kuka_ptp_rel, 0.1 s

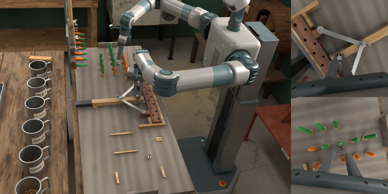R joints 87 63 -91 113 -100 84 -109, 573 -382 90, 13 -5 -99, -35 -94 0, 42. L joints 95 16 -103 107 -89 77 -21, 526 -5 71, 0 0 -100, 93 -36 0, 15. Torso joints 742. Base. Camera 861 1321 1204, -21 -74 -64, -97 21 8

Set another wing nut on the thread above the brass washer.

L: PTP_REL {A1 -0.12, A2 -0.07, A3 0.14, A4 -0.23, A5 0.18, A6 0.25, A7 -12.03}
L: GRIP(0.2)
